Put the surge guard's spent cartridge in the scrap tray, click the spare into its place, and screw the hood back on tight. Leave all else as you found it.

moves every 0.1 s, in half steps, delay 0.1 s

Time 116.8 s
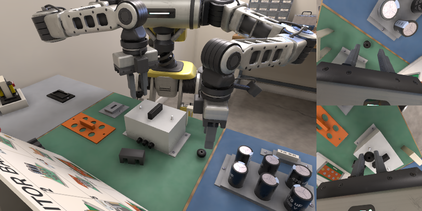C533 R485570372500600500587500550024e420525402 L531586340500600500482500402046e592537379

R500508500500486500500
R500514500500474500500
R500516500500468500500
R500518500500468500500
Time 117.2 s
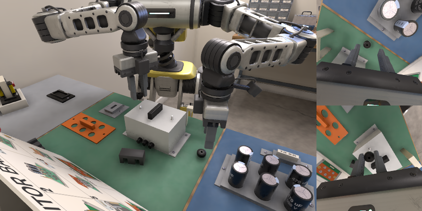C533 R485572372500600500579500561024e420526402 L531586340500600500482500402046e592537379

R500520500500470500500
R500520500500472500500
R500520500500478500500
R500518500500488500500
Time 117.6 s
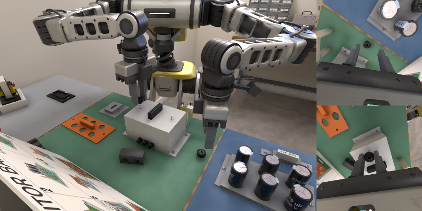C533 R485576372500600500566500575024e420528402 L531586340500600500482500402046e592537379

R500516500
R500516500500506500500
R500510500500546500500
R500504498500588500500
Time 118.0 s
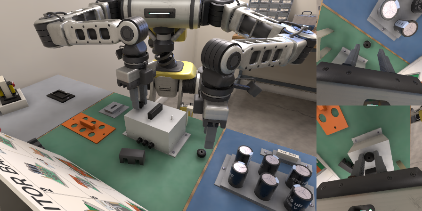C533 R485580372500600500563500578024e420530402 L531586340500600500482500402046e592537379

R500502498500606500500
R502502498500610500500
R502502500500612500500
R502502500500612500500
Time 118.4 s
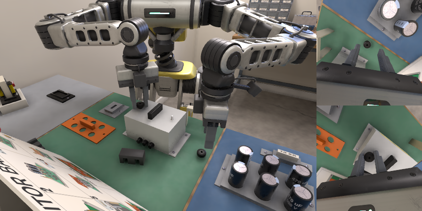C533 R485580372500600500599500517024e420531402 L531586340500600499482500402046e592537379

R500502502500612500500
R500502502500612500500
R498502502500612500500
R496502500500610500500
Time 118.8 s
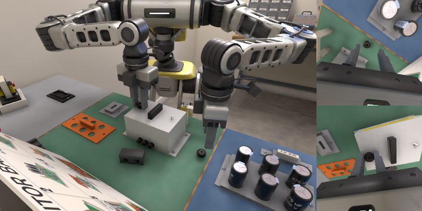C533 R485580372500600500578500437024e420532402 L531586340500600500482500402046e592537379

R496502500500610500500
R496502498500612500500
R498502498500612500500
R498502496500612500500
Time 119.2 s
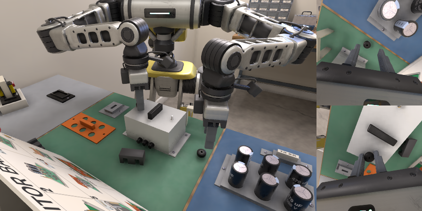C533 R485580372500600500506500400024e420534403 L531586340500600500482500402046e592537379

R498502498500612500500
R498502500500612500500
R498502500500610500500
R498502500500610500500
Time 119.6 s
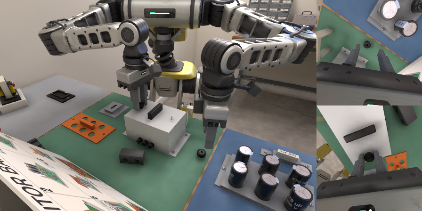C533 R485580372500600500430500429024e421535403 L531586340500600499482500402046e592537379

R498502500500612500500e496492500
R498502500500612500500
R498502500500610500500
R498502500500610500500
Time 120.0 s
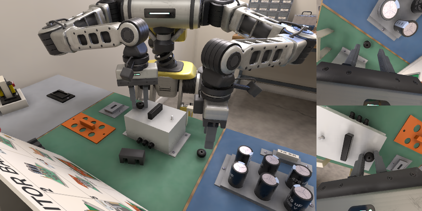C533 R485580372500600500400500504024e421535403 L531586340500600500482500402046e592537379

R498502500500612500500
R498502500500612500500e498504502
R498502500500612500500e494486500
R498502500500610500500
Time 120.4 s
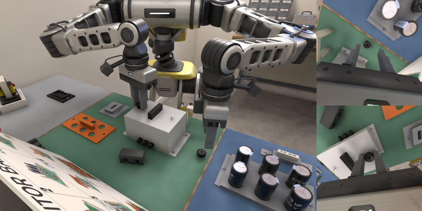C533 R485580372500600500436500577024e421537403 L531586340500600499482500402046e592537379

R498502500500610500500
R498502500500604500500
R498502500500566500500
hold
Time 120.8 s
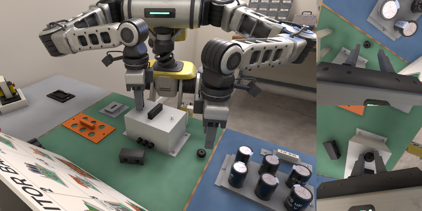C533 R485580372500600500512500599024e421536403 L531586340500600500482500402046e592537379

hold
hold
R498502500500454500510
R498500500500408500508
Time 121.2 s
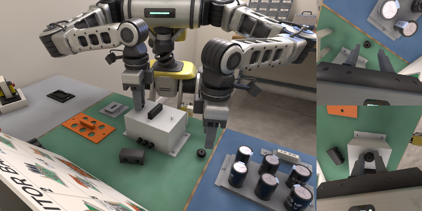C533 R485580372500600500522500598024e421537403 L531586340500600500482500402046e592537379

R500498500498390500500
R502498500498388500500
R500498500500388500500
R500498500500390500500
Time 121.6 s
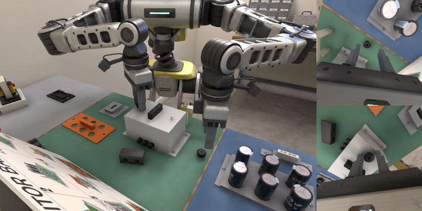C533 R485580372500600500449500586032e420535403 L531586340500600500482500402046e592537379

R500498500500390500500
R500500500500388502500
R500500500500388500500
R500500500500390500500
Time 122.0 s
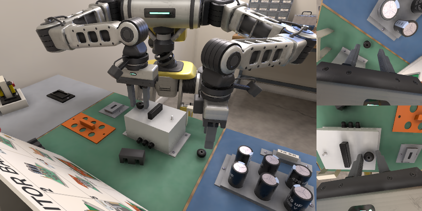C533 R485580372500600500402500520032e420532403 L531586340500600500482500402046e592537379

R500500500500390500500
R500500500500388500500
R500500500500388500500
R500500500500390500500
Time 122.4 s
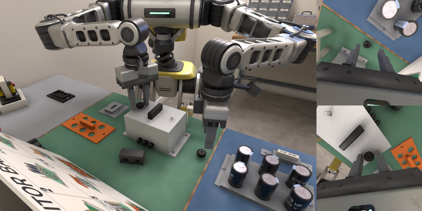C533 R485580372500600500420500441032e420531402 L531586340500600500482500402046e592537379

R500500500500390500500
R500500500500390500500
R500500500500388500500
R500500500500388500500
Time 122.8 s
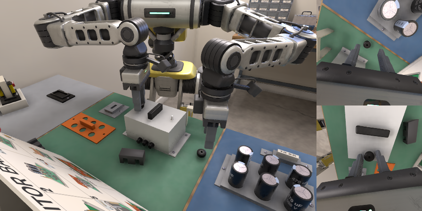C533 R485580372500600500490500401032e420529402 L531586340500600500482500402046e592537379

R500500500500390500500
R500500500500390500500
R500500500500388500500
R500500500500388502500
